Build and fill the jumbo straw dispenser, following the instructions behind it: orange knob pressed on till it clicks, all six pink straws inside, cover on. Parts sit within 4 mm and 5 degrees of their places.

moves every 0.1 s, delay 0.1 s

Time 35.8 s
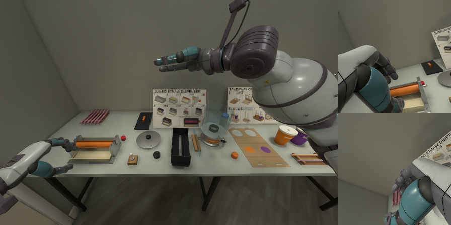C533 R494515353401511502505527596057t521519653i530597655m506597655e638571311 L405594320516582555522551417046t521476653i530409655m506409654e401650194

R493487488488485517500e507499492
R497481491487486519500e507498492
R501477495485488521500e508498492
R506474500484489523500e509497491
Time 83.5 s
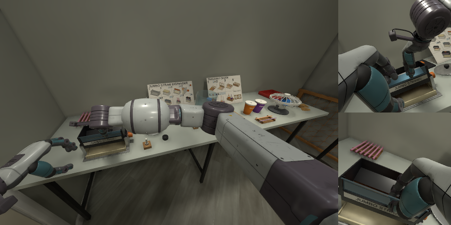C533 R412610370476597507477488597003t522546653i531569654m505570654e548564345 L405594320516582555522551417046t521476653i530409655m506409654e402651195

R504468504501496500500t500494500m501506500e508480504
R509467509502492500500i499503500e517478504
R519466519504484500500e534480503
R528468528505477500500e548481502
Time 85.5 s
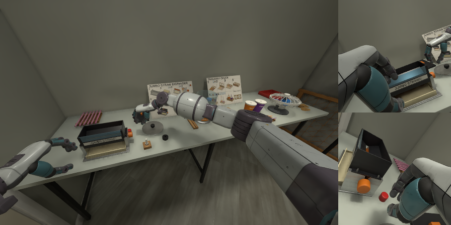C533 R451619409470595504406470513016t522540653i530576654m506576654e583573340 L405594320516582555522551417046t521476653i530409655m506409654e402651195

hold
B501500501
B506498504
B515496510
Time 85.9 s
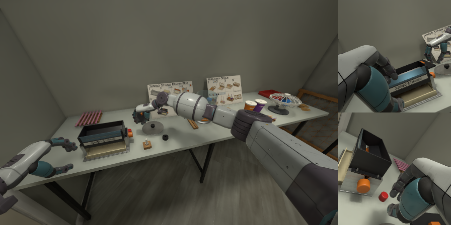C532 R451618409470595504406470513016t522540653i530576654m506576654e583573341 L405594320516582555522552417046t521476653i530409655m506409654e402651195

B526493518
R500503503500500500500 B537491525
B547489532
B554488537
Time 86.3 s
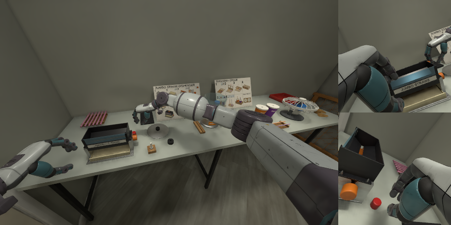C532 R451618409470595505406470513016t522540653i530576654m506576654e583573341 L405594320516582555522552417046t521476653i530409655m506409654e402651195

B560487541
R499501501 B564486543
R499501501 B567485546
B568485547
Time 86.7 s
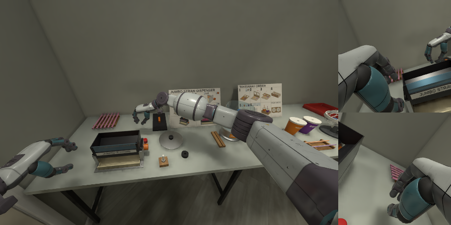C532 R451618409470595504406470513016t522540653i530576654m506576654e585573335 L405594320516582555522552417046t521476653i530409655m506409654e402651193

B567485546
B564486544
B560487541
B554488537
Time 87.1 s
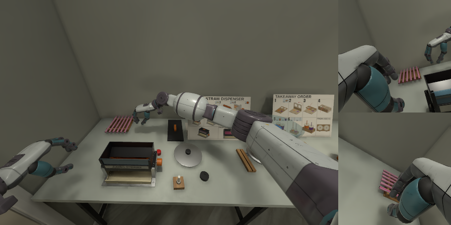C533 R451619409470595504406470513016t522540653i530576654m506576654e585573335 L405594320516582555522551417046t521476653i530409655m506409654e402651192

B547489532
B538491526
B528493520
B518495513
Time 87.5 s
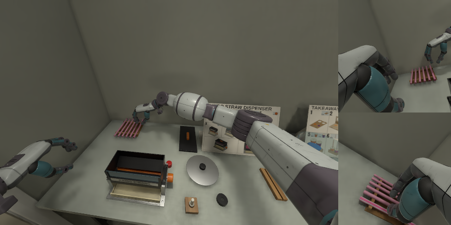C533 R451619409470595504406470513016t522540653i530576654m506576654e584572337 L405594320517582555522551417046t521476653i530409655m506409654e402651193

hold
hold
hold
hold
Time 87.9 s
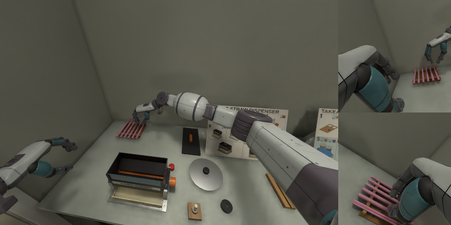C533 R451619409470595504406470513016t522540653i530576654m506576654e583573340 L405594320517582555522551417046t521476653i530409655m506409654e402651195

hold
hold
R499513506 B500500500
R498524510
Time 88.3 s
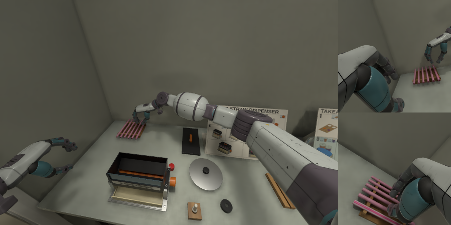C533 R450620410470595504406470513016t522540653i530576654m506576654e582574340 L405594320516582555522551417046t521476653i530409655m506409654e402651194

R498533510
R498532510500499500500
R499529507e489513498
R499523503e494508498
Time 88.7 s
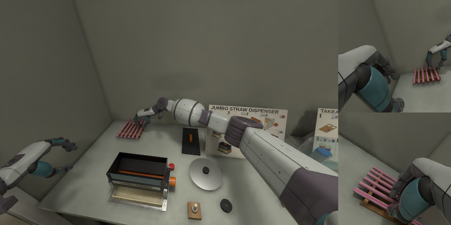C533 R450632413470595503405470512016t522540653i530576654m506576654e577580339 L405594320516582555522551417046t521476653i530409655m506409654e402651194

R500516500
R501511499
R500505500
hold
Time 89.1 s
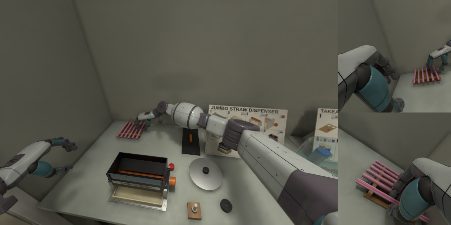C533 R450638414470595504406470512016t522540653i530576654m506576654e575583338 L405594320516582555522551417046t521476653i530409655m506409654e402651195

hold
hold
Rm500500501
Rt500502501i500498501m500498501
R500501500t500503500i500496500m500496500
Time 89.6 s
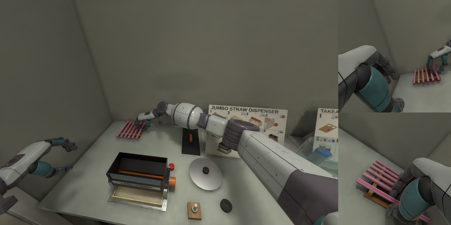C533 R450638414470595504406470512016t522540653i530576654m506576654e575583338 L405594320516582555522551417046t521476653i530409655m506409654e402651195

Rt500504500i500495500m500495500
Rt499505500i500499500m500500499
Rm500501500
Rt500500499i500497499m500498499
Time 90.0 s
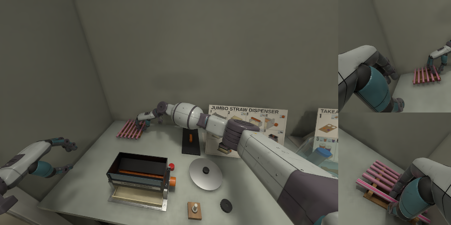C533 R450638414470595504406470512010t521544653i530574655m506574654e575583338 L405594320516582555522551417046t521476653i530409655m506409654e402651195

Rt501503498i500493498m500496499
Rt501507497i500491497m500494498
Rt501509498
Rt501509498i500493498
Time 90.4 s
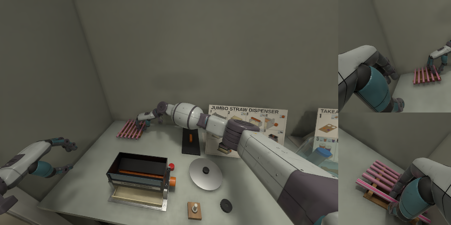C533 R450638414470595504406470512008t522544653i530572654m506572654e575583338 L405594320516582555522551417046t521476653i530409655m506409654e402651195

Rm500497499
hold
hold
R501489500
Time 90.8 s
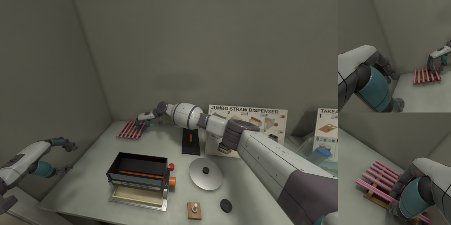C533 R450638414470595504406470512008t522544653i530572655m506572654e575583338 L405594320516582555522551417046t521476653i530409655m506409654e402651195

R501476498500501500500
R501465494500503500500
R502461488499506500500e521474504
R503453481499509500500e530464503
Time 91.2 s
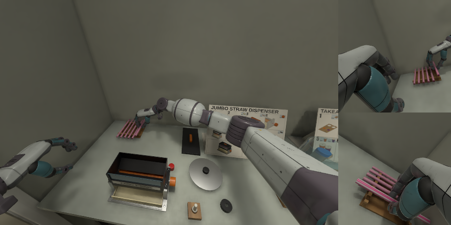C533 R450628412470595505406470515008t522544653i530572655m506572654e578579339 L405594320517582555522551417046t521476653i530409655m506409654e402651194

R505445474499512500500e535456502
R506443469499513500500e534453500
R507445466499515500500e531459497
R506454463498516500500e525483494
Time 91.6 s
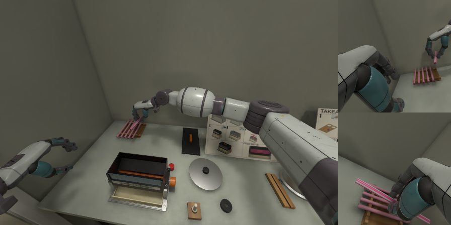C533 R452606401472595510410470532008t522544653i530572655m506572654e592562340 L405594320517582555522551417046t521476653i530409655m506409654e402651195

R507463461498518500500e519501493
R508473457498520499500e515505494
R509477451498524499500e510501496
R509484444498527499500e501502499
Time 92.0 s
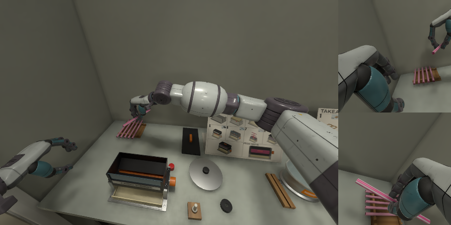C533 R456591384475596515422471556008t522544653i530572655m505572654e601558337 L405594320517582555522551417046t521476653i530409655m506409654e402651194

R510491440498529499500e490503503
R511499437498530498500e477504508
R511504436498531497500e463504513
R511506437498532496500e448505516
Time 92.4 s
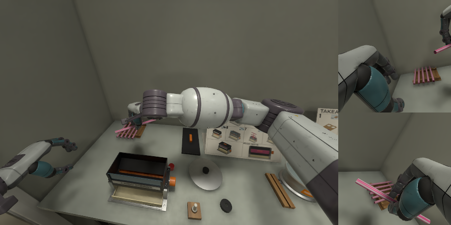C533 R462588356484596522457473586008t522544653i530572655m505572654e595560339 L405594320516582555522551417046t521476653i530409655m506409654e402651195

R510511437497531496500e436503516
R509515443497528495500e438487517
R507515457498521495500e447462514
R505513469498516495500e456439511
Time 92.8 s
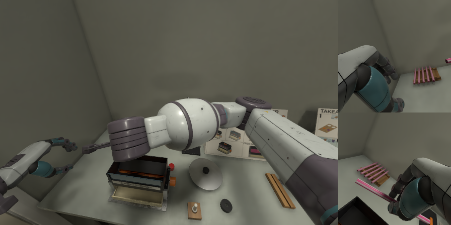C533 R466592335493597524490476596008t522544653i530572655m505572654e579560344 L405594320516582555522551417046t521476653i530409655m506409654e402651195

R505512474498513496500e459431506
R505511476498512496500e460438502
R504511478497512496500e462450499
R503510483497510497500e468466497
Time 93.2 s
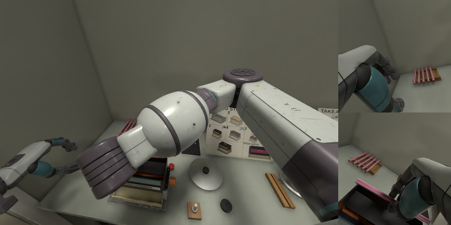C533 R468597324500597524507476597008t522544653i530572655m505572654e562535346 L405594320516582555522551417046t521476653i530409655m506409654e402651195

R502506491e483484498
Re494494499
hold
hold
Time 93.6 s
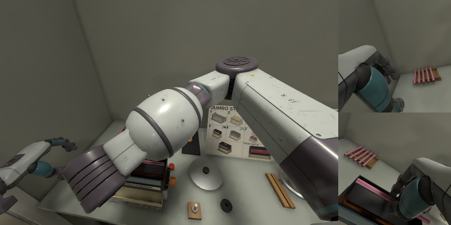C533 R469599321503598522513478597008t522544653i530572655m505572654e554526346 L405594320516582555522551417046t521476653i530409655m506409654e402651195

R499512502500501498500e492496499
R498523504e485491497
R498527503500501498500e484487498
R500525501t502509497e486489498
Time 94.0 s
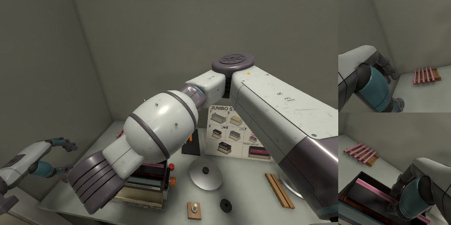C533 R469607322506597522514478596008t522544653i530572655m505572654e550523345 L405594320516582555522551417046t521476653i530409655m506409654e402651195

R500518500e487488497
R501512500e492492498
Re497496499
R500501500
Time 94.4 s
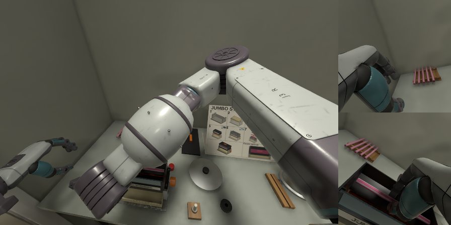C533 R469613322506597522514477596008t522544653i530572655m506572654e546520344 L405595320516582555522551417046t521476653i530409655m506409654e402651195

hold
hold
R500500500t501507498i499494498m500498499e497494498
Rt500502500i500498500m500499500e496489497
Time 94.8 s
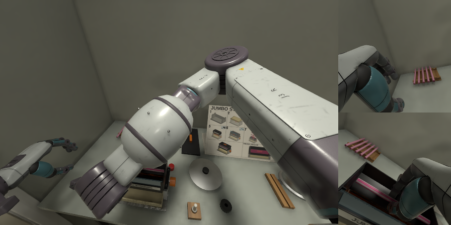C533 R469613322506597522514478596008t522544653i530572655m506572654e546520344 L405595320516582555522551417046t521476653i530409655m506409654e403651194

Rt500499500i500501500m500501500e495485496 Le498501501
R500497500e496484496
R500486501i500501500m500501500e500481495
R500476500t500499500i500501500m500501500e510488498
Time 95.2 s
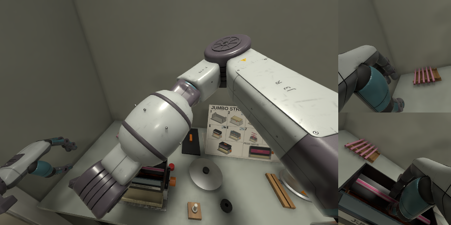C533 R469610322506597522514478596011t522542653i530573655m505573654e544512342 L405594320516582555522551417046t521476653i530409655m506409654e402651194

R499466505500498500500t500497500i500503500m500503500e521487499
R498465511499494500500m500503500e527482496
R494461524498488500500i500504500m500503500e542472493
R491457535497482501500i500502500e556473490
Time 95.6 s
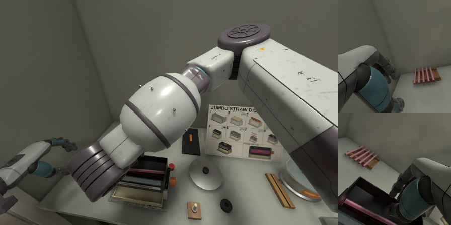C533 R468598325505598521508478597016t522539653i530576655m505576654e551507341 L405594320517582555522551417046t521476653i530409655m506409654e402651194

R489456545497477502500e567482489
R488461551497474502500e566492489
R486472558498472502500e560504491
R484482563498470504500t500499500e553514493
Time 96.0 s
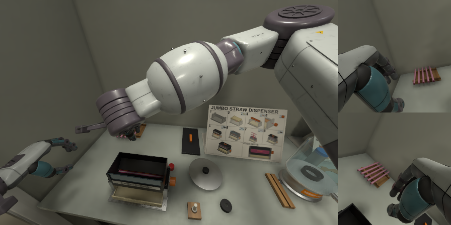C533 R463581344498598517476483596018t522539653i530577655m505577654e574499337 L405594320517582555522551417046t521476653i530409655m506409654e402651194

R484494565499468504500e544524497
R484499565500469505500e533526500
R485505561500471505500e519522502
R486509556501473506500e508520504
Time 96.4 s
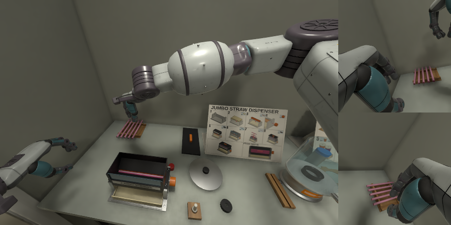C533 R454579373488599511434484573018t522538653i530577655m505577654e592507336 L405594320516582555522551417046t521476653i530409655m506409654e402651194

R488514550502477506500e499519506
R490520543502480505500e495522508
R491523538502483504500
R491528536502484504500
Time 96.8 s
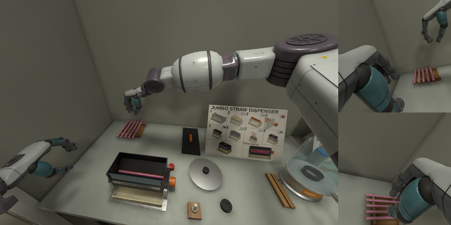C533 R450585391480598508416478549018t522538653i530577655m505577654e589515339 L405594320516582555522551417046t521476653i530409655m506409654e402651194

R492538535502485504500
R492546534502485504500
R492554531502486503500
R492559528502487503500e479571505
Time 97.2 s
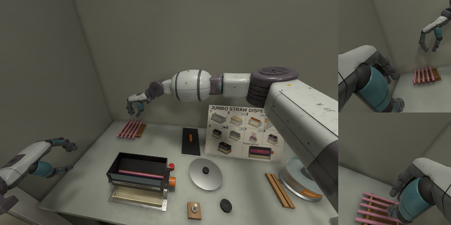C533 R446603405474597505408474529018t522538653i530577655m505577654e583541344 L405594320516582555522551417046t521476653i530409655m506409654e402651194

R493558524502489503500e476564502
R494550521503490502500e475555499
R496537515503493502500e480539498
R498523510502496501500
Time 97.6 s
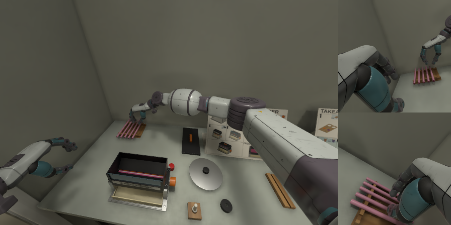C533 R443622413471596504406471516018t522538653i530577655m505577654e575560344 L405594320516582555522551417046t521476653i530409655m506409654e402651194

R499510505
hold
R500500499500500500500
hold
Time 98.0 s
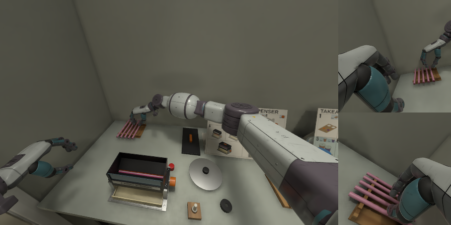C533 R443626415470595504406470513018t522538653i530577655m505577654e571566344 L405594320516582555522551417046t521476653i530409655m506409654e402651195

hold
R501512500
R501524499501499500500
R501528499
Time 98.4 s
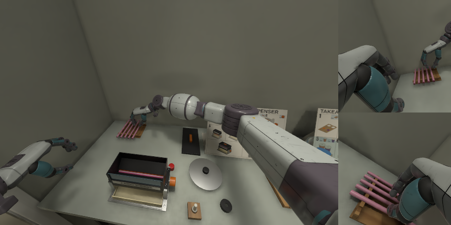C533 R443631415470595504405470513018t522538653i530577655m505577654e571570343 L405594320516582555522551417046t521476653i530409655m506409654e402651195

R500522501
R501516500
R500511499e499503499
R500505500
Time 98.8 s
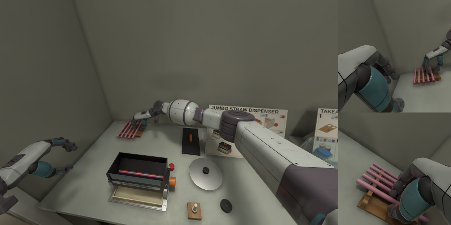C533 R443638414470595504405470512018t522539653i530577655m505577654e570574342 L405594320516582555522551417046t521476653i530409655m506409654e402651194

hold
hold
hold
Rt499502501i500495500m500497500
Rt499503501i500494500m500495500
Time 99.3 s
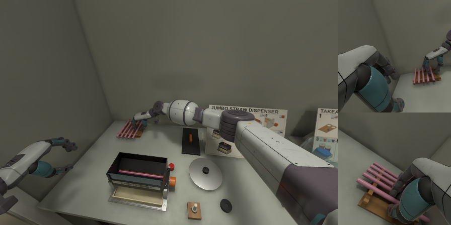C533 R443638415470595504405470512017t522539653i530577655m505577654e569574342 L405594320516582555522551417046t521476653i530409655m506409654e402651195

Rt499504500i500498499
Rt500506500m500501500
Rt500506500
Rt500505500
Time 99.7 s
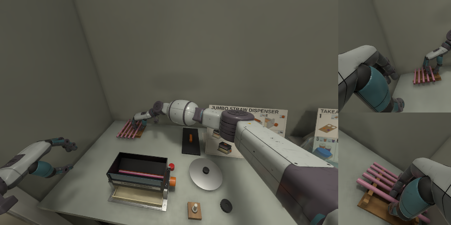C533 R443638415470595504405470512011t521544654i530575654m505575655e570574342 L405594320516582555522551417046t521476653i530409655m506409654e402651194

Rt500506499i500501500
Rt500502499i500499500m501498499
Rt501505498i500495499m501496499
Rt501509497i499492498m500495498
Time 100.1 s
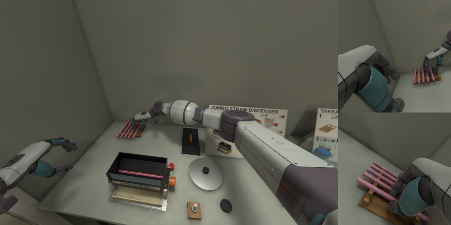C533 R443639415470595504405470512009t521547653i530576655m506576655e570574342 L405594320516582555522551417046t521476653i530409655m506409654e402651194

Rt501510497
hold
Ri500494498
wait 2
R500488500500501500500
R501475498
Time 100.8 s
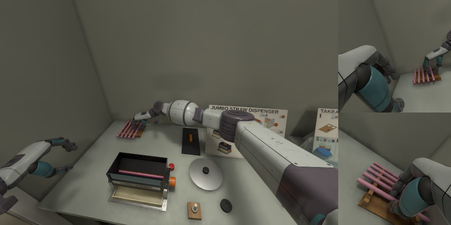C533 R443639415470595504405470512008t521547653i530575654m505575654e570574342 L405594320516582555522551417046t521476653i530409655m506409654e402651194

R501463495500503500500
R502459491500505499500e519464504
R503449485500508499500e523448505
R504442480500510499500e525435503
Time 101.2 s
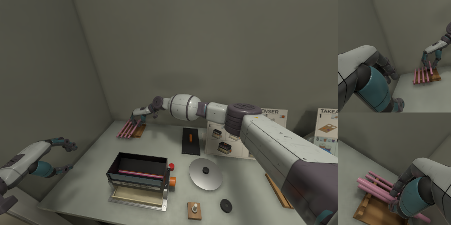C533 R444626413471595506406470516008t521547653i530575654m505575654e575564343 L405594320516582555522551417046t521476653i530409655m506409654e402651194

R504438477501511499500e523428499
R504440477501511499500e517426495
R505444476499512499500e512425492
R505449475498513499500e510434488
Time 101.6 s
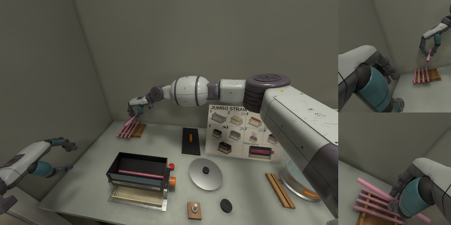C533 R446601404473596512409471530008t521547653i530575654m505575654e584535343 L405594320517582555522551417046t521476653i530409655m506409654e402651194

R506455471498514499500e515462489
R506459468497516499500e521491492
R508464465497518500500e518498494
R509466458495522500500e513488493
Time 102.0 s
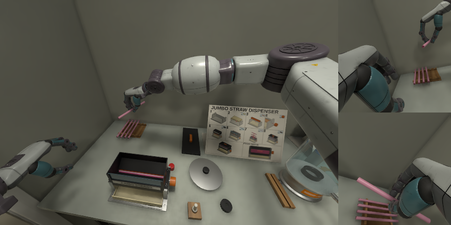C533 R449581392477596515417473549008t521547653i530575654m505575654e591517339 L405594320517582555522551417046t521476653i530409655m506409654e402651195

R510468448494526500500e504479493
R511476441492530499500e494476495
R511483438491531498500e484473497
R513494438491531497500e475470498
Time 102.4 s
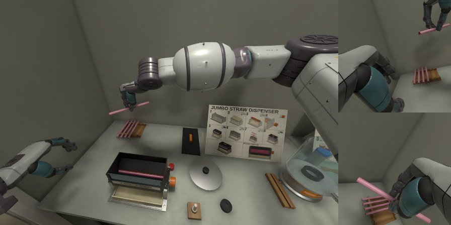C533 R454568369482597514446478581008t521547653i530575654m505575654e593508336 L405594320516582555522551417046t521476653i530409655m506409654e402651195

R514505438492530495500e466472500
R515517440495528494500e459479503
R515528443497526494500e453488506
R515540450500523494500e447487505
